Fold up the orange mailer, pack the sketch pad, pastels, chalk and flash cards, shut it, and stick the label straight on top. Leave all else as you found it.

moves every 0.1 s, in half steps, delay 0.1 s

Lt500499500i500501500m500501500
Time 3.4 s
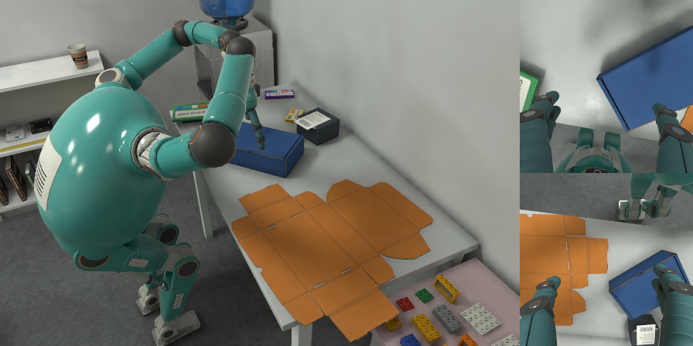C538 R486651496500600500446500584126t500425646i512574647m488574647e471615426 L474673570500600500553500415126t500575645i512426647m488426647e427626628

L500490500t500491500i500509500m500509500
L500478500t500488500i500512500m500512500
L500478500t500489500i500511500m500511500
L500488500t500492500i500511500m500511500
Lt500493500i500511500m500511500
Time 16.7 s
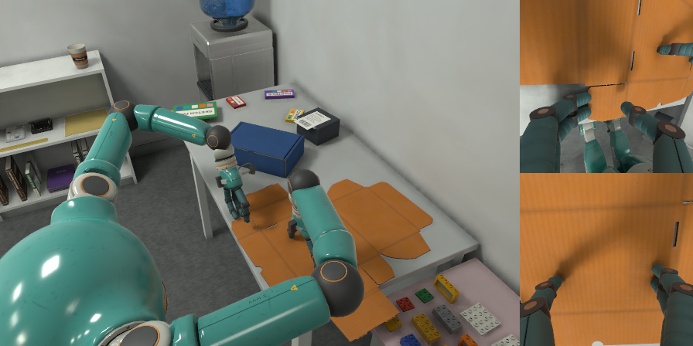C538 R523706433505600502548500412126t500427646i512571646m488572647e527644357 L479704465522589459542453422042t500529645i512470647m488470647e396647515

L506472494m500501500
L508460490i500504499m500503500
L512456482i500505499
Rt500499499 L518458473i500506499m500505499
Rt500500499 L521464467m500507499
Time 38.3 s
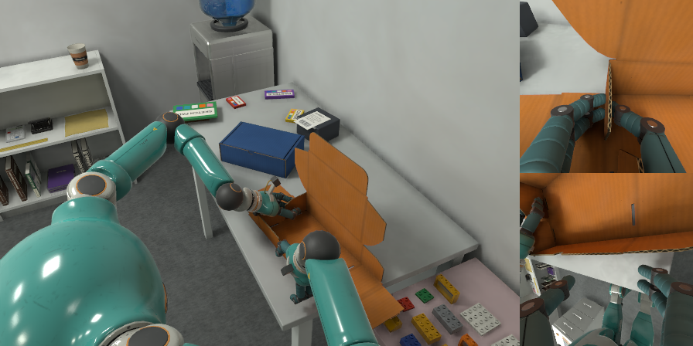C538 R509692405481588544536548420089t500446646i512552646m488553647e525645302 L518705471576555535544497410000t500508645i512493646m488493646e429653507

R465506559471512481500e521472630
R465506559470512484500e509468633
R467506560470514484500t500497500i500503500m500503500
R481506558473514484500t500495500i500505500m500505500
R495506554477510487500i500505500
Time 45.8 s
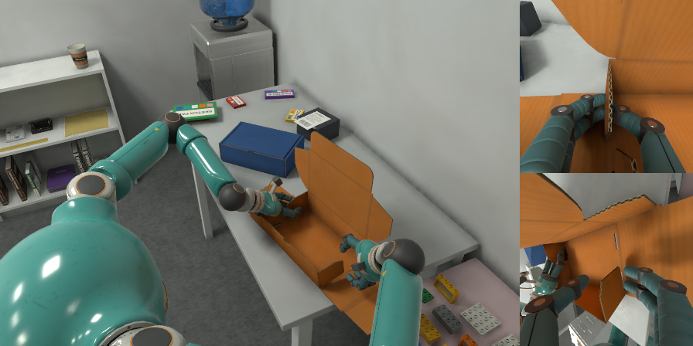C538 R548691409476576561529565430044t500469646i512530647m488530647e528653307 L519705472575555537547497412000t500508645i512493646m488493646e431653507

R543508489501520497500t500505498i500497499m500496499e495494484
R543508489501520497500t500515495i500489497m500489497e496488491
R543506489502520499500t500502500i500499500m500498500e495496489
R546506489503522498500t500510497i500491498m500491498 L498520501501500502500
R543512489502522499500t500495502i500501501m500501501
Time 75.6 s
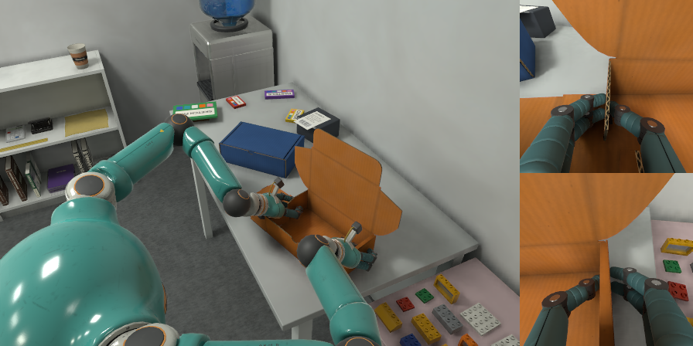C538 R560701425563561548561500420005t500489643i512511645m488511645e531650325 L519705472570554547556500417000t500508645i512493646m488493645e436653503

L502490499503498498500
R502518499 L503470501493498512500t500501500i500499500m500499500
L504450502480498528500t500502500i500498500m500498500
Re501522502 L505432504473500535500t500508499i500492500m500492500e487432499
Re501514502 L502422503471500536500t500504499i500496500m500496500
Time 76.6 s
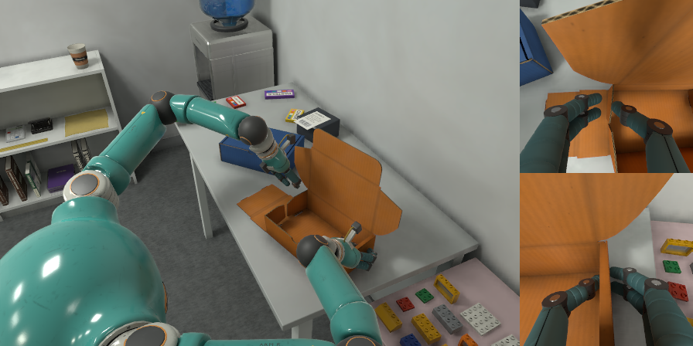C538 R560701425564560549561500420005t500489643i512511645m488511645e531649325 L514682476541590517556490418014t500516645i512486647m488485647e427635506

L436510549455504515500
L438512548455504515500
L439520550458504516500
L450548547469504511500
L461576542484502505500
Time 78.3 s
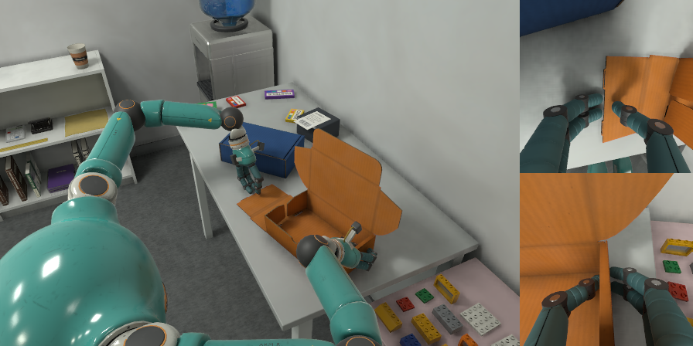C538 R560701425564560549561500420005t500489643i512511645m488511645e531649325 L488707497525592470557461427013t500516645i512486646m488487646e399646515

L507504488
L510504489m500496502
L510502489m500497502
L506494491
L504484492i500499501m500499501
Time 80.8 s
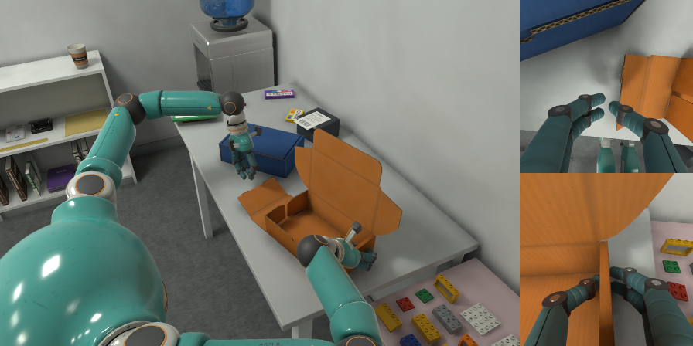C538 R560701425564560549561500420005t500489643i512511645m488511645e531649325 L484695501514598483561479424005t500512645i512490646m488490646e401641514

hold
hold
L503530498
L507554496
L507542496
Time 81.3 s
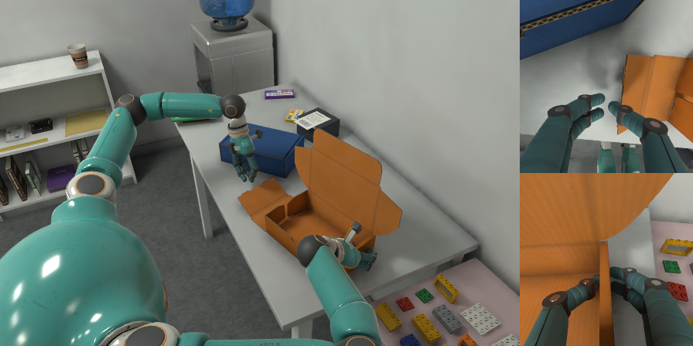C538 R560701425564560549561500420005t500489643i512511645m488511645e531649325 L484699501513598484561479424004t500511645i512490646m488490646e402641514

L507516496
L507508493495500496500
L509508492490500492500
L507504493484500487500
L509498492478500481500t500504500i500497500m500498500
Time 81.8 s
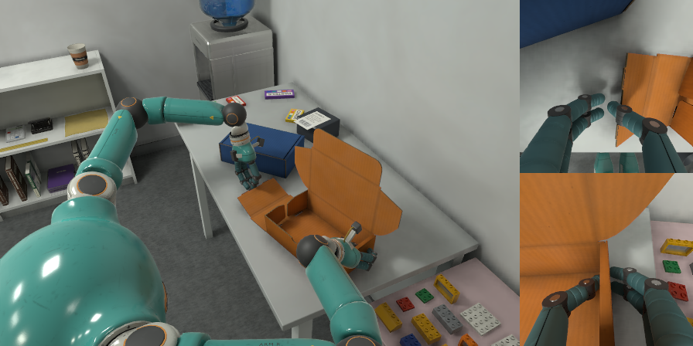C538 R560701425564560549561500420005t500489643i512511645m488511645e531649325 L486703499517596479560473425002t500509645i512490646m488490646e402644514

L509494492475500480500t500507501
L510492489475502480500t500511502i500496500m500496500
L515494483474502479500t500513503i500496500m500496500
L521500477475500480500t500515503i500496500m500496500
L524506475477500484500t500514502i500496500m500496500
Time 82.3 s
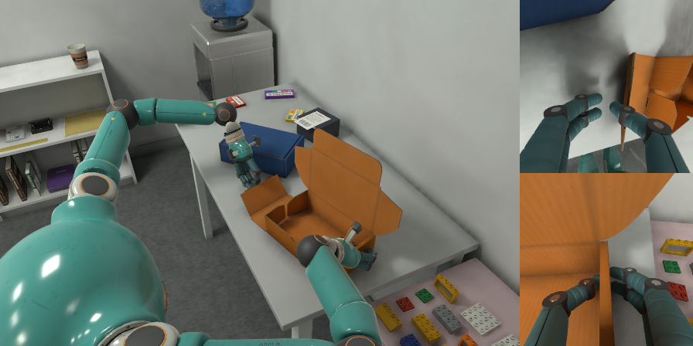C538 R560701425564560549561500420005t500489643i512511645m488511645e531649325 L489701495534584457552445434013t500516645i512485646m488486646e395645515

L526506471481500486500t500512501i500495500m500495500
L526492471490500492500t500510501i500495500m500495500
L523474473498500497500t500509500i500494500m500494500e511490498
L525462469506500494500
L529458464513500491500t500508500i500494500m500494500
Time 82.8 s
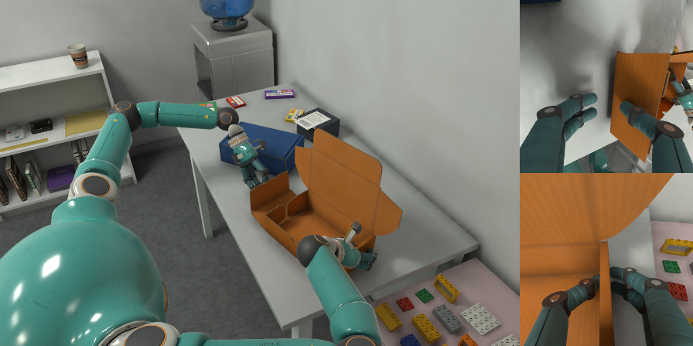C538 R560701425564560548560500420005t500489643i512511645m488511645e531649325 L495697488542575449546434441033t500528645i512478646m488479646e396647515

L533462459516500492500
L538468456519500492500t500508500i500494500m500494500
L540476452520498494500i500496500
L540484452522498493500t500505500i500496500m500496500
L539496453523496495500m500497500
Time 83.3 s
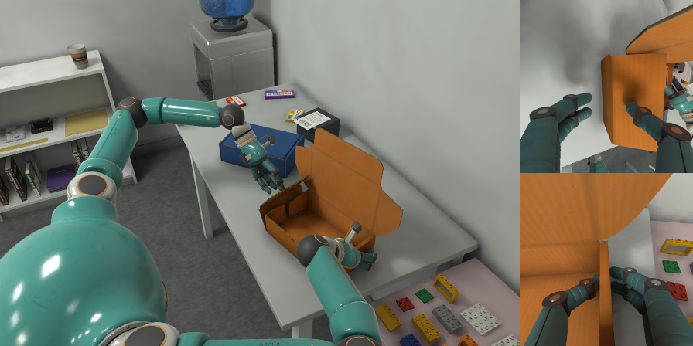C538 R560701425564560548560500420005t500489643i512511645m488511645e531649325 L505688476548579463542441431049t500537645i512471647m488471646e402644514

L538502456525496498500t500501501e556484487
L539508465532494501500t500498501
L541514478536490500500t500497501
L536520489537488502500t500497500
L527524497535488503500t500497500i500501500m500501500
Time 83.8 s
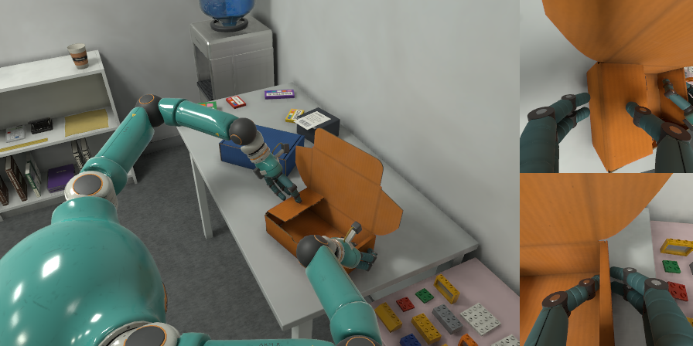C538 R560701425564560548560500420005t500489643i512511645m488511645e531649325 L515690467551585489546462419050t500536646i512470647m488469646e418640510

L522524505534486501500i500502500
L519522507533486500500t500492498i500506499m500506499
L515522509529488497500t500487497i500509498m500509498
L515524512527490497500t500494499i500504499m500505499
L514522510521492496500t500497500i500504500m500503500
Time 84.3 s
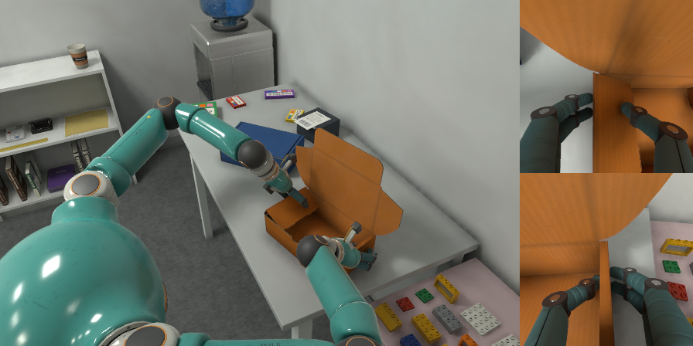C538 R560701425564560548560500420005t500489643i512511645m488511645e531649325 L520695469551583521555487418036t500528644i512475645m488475645e431639505

L513520508519492492500t500499501i500504500m500502501
L508520509518492491500
L505520511519492492500t500497500m500503500
L502516511518492495500t500496500i500503500
L500514507517490496500m500503500e522502486
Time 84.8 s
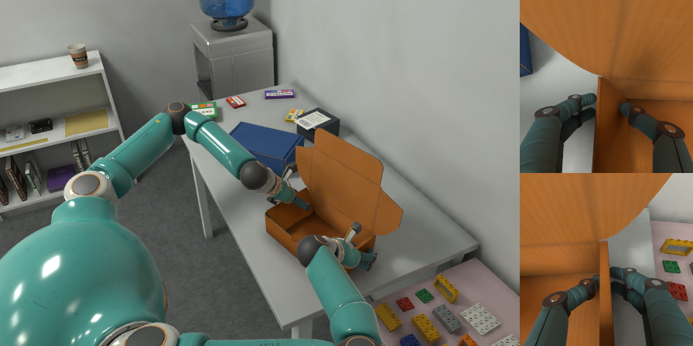C538 R560701425564560548560500420005t500489643i512511645m488511645e531649325 L523699471555574539561497421032t500527645i512479646m488478646e438642501

L499512506514490496500t500496499i500502500
L501508504511494498500t500495499i500503500m500503500
Lt500493498i500504499m500504499
L501506504t500493499m500504499
R501502502500500500500 L501502502500500500500t500492498i500504499m500504499
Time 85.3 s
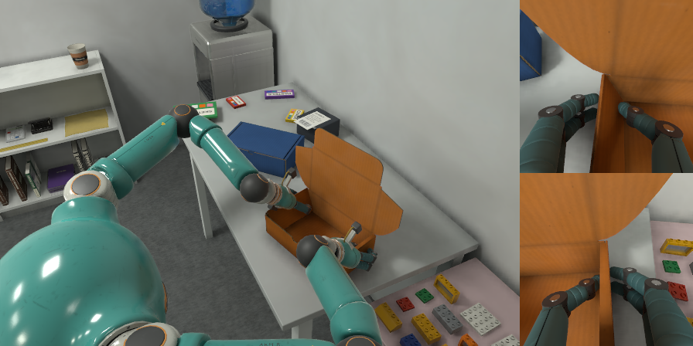C538 R560701425564560548560500420005t500489643i512511645m488511645e531649325 L522700472555568549565503424025t500524644i512483645m488482645e442643498

Lt500491498i500504499m500503499
Lt500491498i500505499m500505499
Lt500491498i500507499m500506499
Lt500490497i500507498m500507498
Lt500489497i500509498m500508498
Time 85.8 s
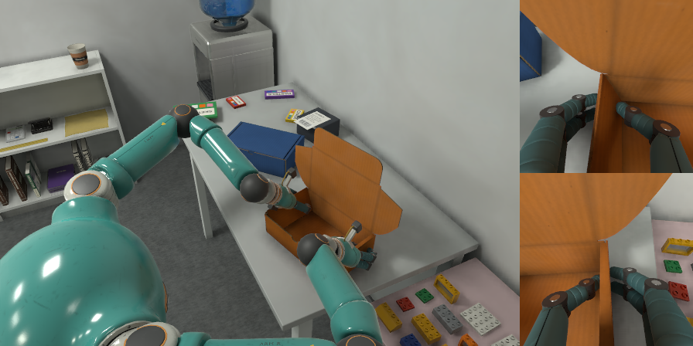C538 R559701426563561548561501421005t500489644i512511645m488511645e531649325 L523700472555568549565503424021t500522644i512484646m488483646e442643498

Lt500488496i500509497m500509497
hold
Li500509497
hold
L502500499498500501500t500490497i500508498m500507498
L501500502495502503500t500491498i500507498m500506498
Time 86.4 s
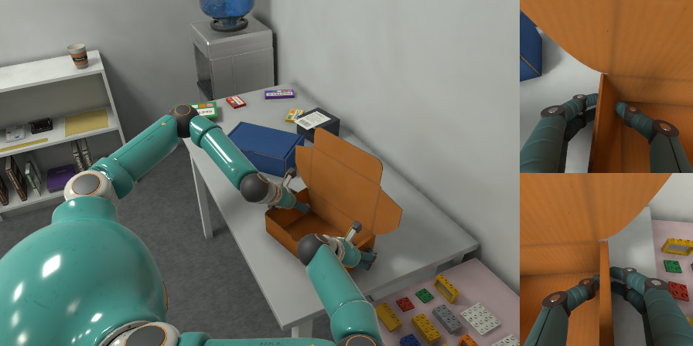C538 R559701426563561548561501421005t500489644i512511645m488511645e531649325 L522700472555568549565503424020t500521644i512484645m488484646e442643498

L501502502495502503500t500489496i500509497m500508497
L498506501503498501500
L497506502505498497500t500487496i500510497m500510497
L496506501501504494500t500485495i500511497m500511497
L494504502496508493500t500483494i500512496m500512496
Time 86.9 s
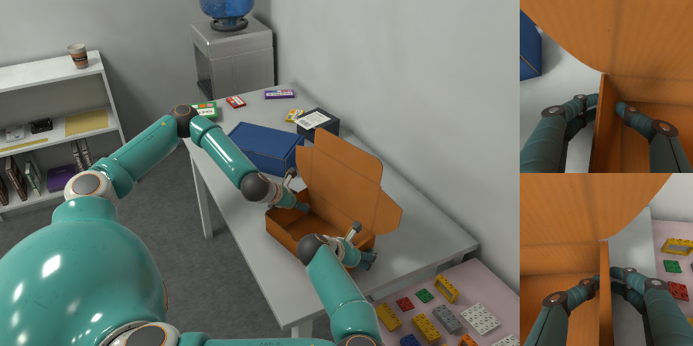C538 R560701426563561548561501420005t500489644i512511645m488511645e531649325 L522701472555568548564502424018t500521645i512486645m488485645e441643499

L494504502494508494500t500482493
L496504501495508496500t500481492i500513495m500512495
Rt500507497m500494499 Lm500511496
hold
hold
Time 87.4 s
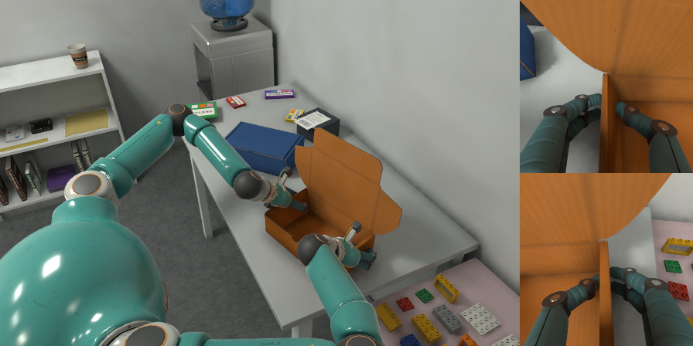C538 R559701426563561549561501421005t500489644i512511645m488511645e531649325 L522701473561567543560497420016t500520645i512487645m488487645e437644502

Rt500508497i500494499m500494498
L500506500502500499500
L501512502507498496500t500480492m500511496
L499516503508496495500
L498522504508496495500t500481492
L499526506508496495500i500512495
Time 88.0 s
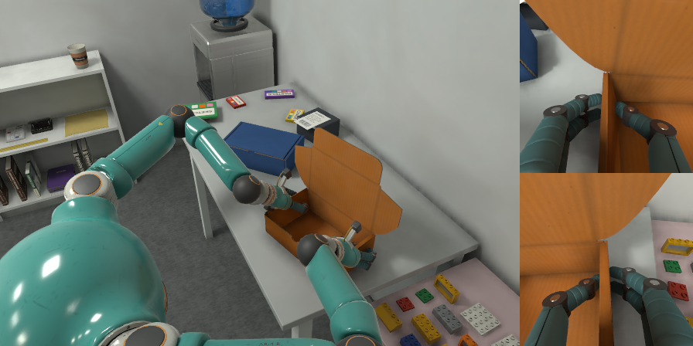C538 R559701426563561548561500421005t500488644i512511646m488511645e531649325 L522701473562563547561499421014t500518645i512488645m488488645e439645501

L498528504508496497500
L498532504t500483493i500512496m500512496
L498532504
L498530504506500494500
hold
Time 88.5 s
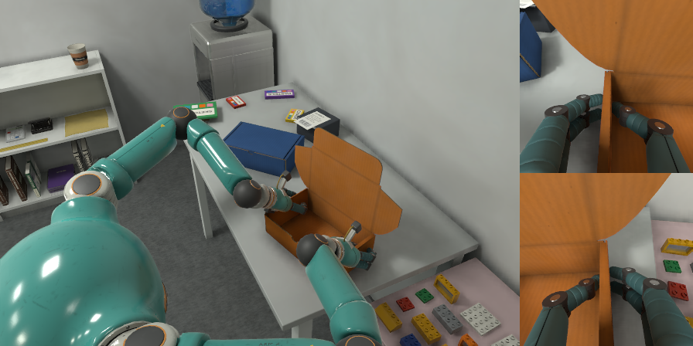C538 R559701426563561548561500420005t500488644i512511646m488511645e531649325 L521702473561562550563500422007t500513643i512490644m488489644e440646500

hold
hold
L499522503504504495500t500484491i500514494m500513494
L501514502499506498500t500483491m500514494
L501506502497506499500t500481491i500516494m500516494
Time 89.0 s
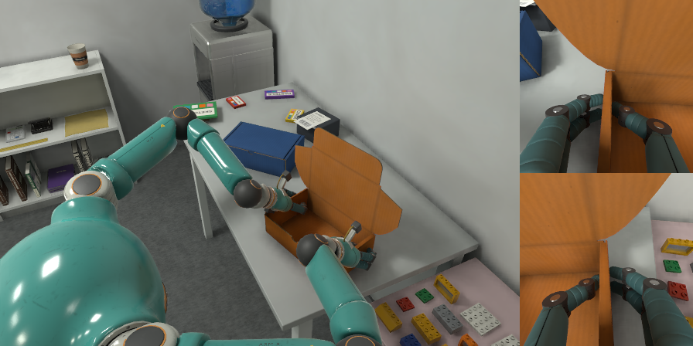C538 R559701426563561548561500420005t500488644i512511646m488511645e531649325 L521702473560563549563500423006t500512643i512490645m488490644e440646500

L502500499496506498500t500481490m500515494
L503498498
L503498498499504498500
hold
hold
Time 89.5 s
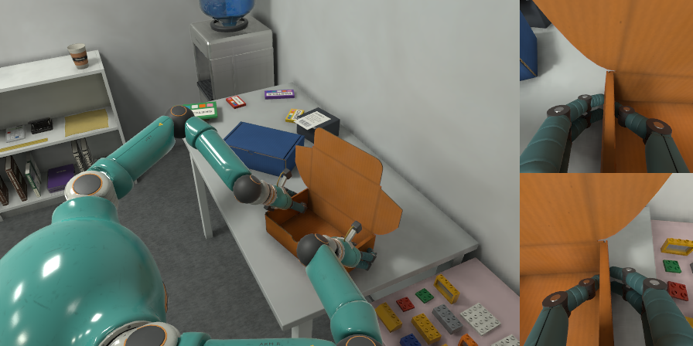C538 R560701425563561548561500420005t500489644i512511646m488511645e531649325 L522702474561565545561498420004t500512643i512491645m488491644e438645502

Rt500509497i500493498m500493498
hold
Lt500483491i500513495m500513495
L501502497502500499500t500486493i500510496m500510496
L501506497503498498500t500488495i500509497m500509497
L500510500505496497500t500489495i500508497m500507497
L500516500507496496500t500490496i500507498m500506498
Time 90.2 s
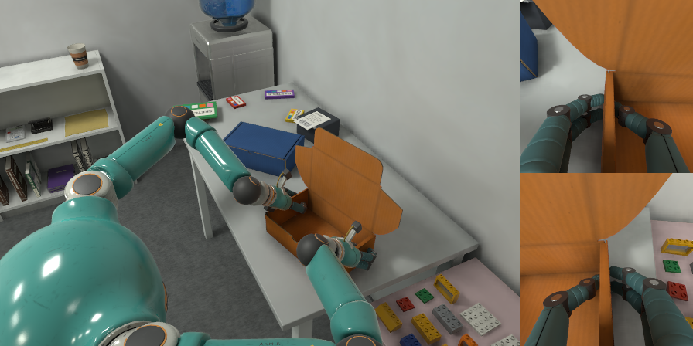C538 R559701425563561548561500420005t500489644i512511646m488511646e531649325 L522702473562563547561499421005t500513644i512491645m488491645e438645501

L498522501507498496500t500491496i500506498
L498526501507498496500t500492496e513514491
L498528501t500491496i500507498m500506498e515514490
Li500506498e513514491
hold
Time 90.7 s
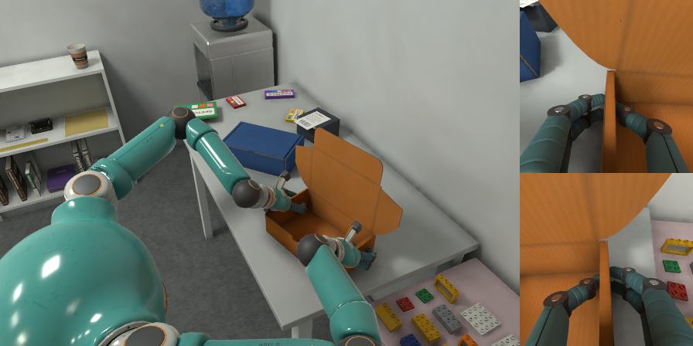C538 R559701425563561548561500420005t500489644i512511646m488511646e531649325 L522702474562561549562499422005t500513644i512491645m488491644e439646501

hold
Lt500492497
L498526501508498495500m500506499
L498530501510498493500
L497534502511498495500
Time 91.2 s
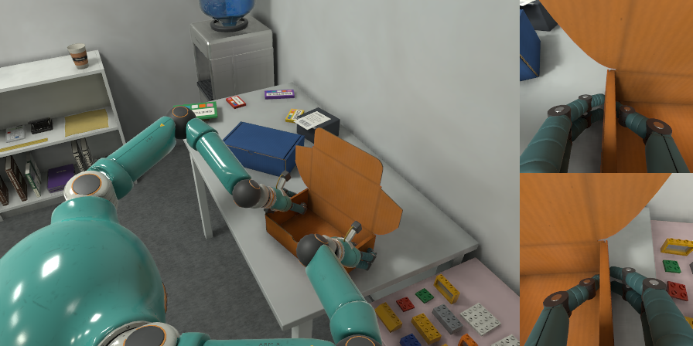C538 R559701425563561548561500420005t500489644i512511646m488511646e531649325 L522702474562562549563499422005t500513644i512491645m488491645e439645501

hold
hold
L497534502510498493500
hold
hold
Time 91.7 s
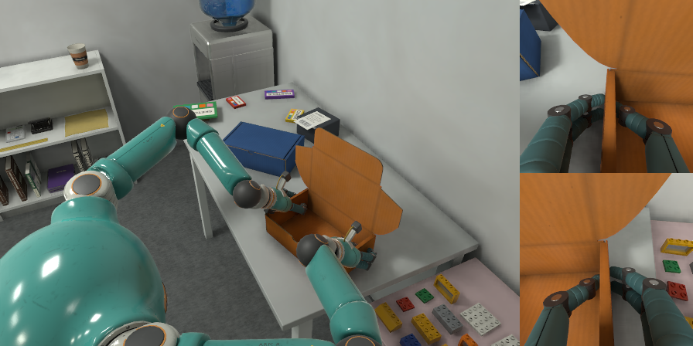C538 R559701425563561548561500420005t500489644i512511646m488511646e531649325 L521703473561562549563499422005t500513644i512491645m488491646e440646501

L498538504512498492500
L498542504
L496542505513496494500
L496542505
hold
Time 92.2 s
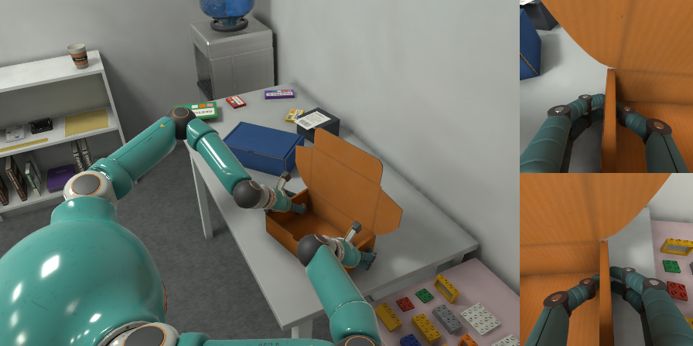C538 R559701425563561548561500420005t500489644i512511646m488511646e531649325 L521703474561562549563499423005t500513644i512491645m488491646e440646500

hold
R501502502t500504498i500496498m500496498 L498522504507498496500t500496498i500503499m500503499
R499500503t500501500i500499500m500499500 L499504503502498499500t500501500i500501500m500501500
R499498503501502497500t500498500i500502500m500502500 L501498502503498498500t500502500i500499500m500499500
R501494502t500497500i500503500m500503500 L503494501t500502500i500497500m500497500
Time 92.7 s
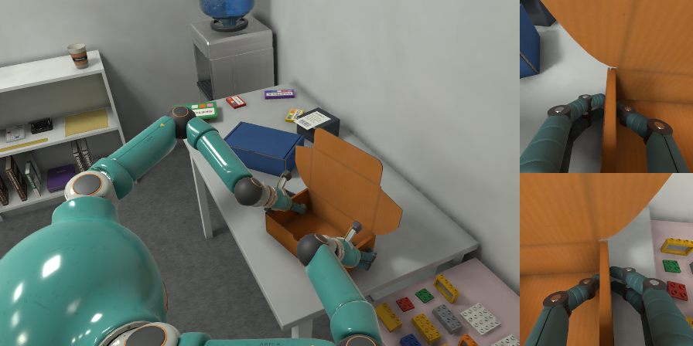C538 R559701425563561548560500420006t500488645i512511646m488511646e531649325 L521703474559565548563499423007t500515644i512491645m488491646e439645501

R500488500t500496500i500504500m500504500 L503488501t500503500i500496500m500496500
R499478498500500500500t500492500i500508500m500508500 L499476498502500499500t500508500i500489500m500489500
R492460491490500514500t500491500i500509500m500509500 L488452493490500514500t500507501i500489501
R481442482475502528500 L478432485478498529500m500492501
R468428473468502538500 L467422476468498538500
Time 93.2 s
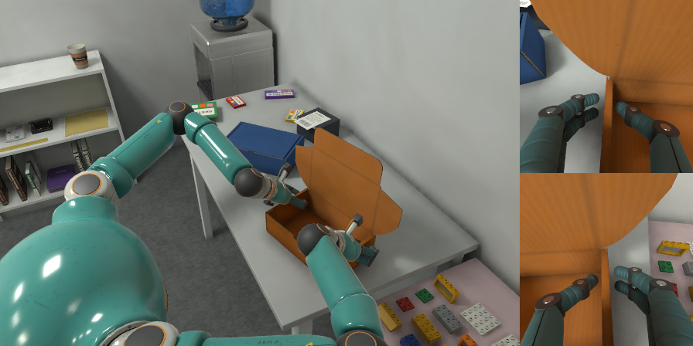C538 R558694424559567544560500420024t500478645i512520646m488520646e531645325 L520695473555570545564500423025t500522645i512481646m488480646e438642501

R460426464468500545500t500499500i500501500m500501500 L458424473465500542500t500503500i500495500m500495500
R455436436485496546500 L450450511477502530500t500512500i500488500m500488500e460462512
R457448406507494543500 L443482559t500519500i500480500m500480500
R461454389519496540500 L441496584497500502500t500525500i500475500m500475500
R460456388524496540500 L441498589t500527500i500473500m500473500
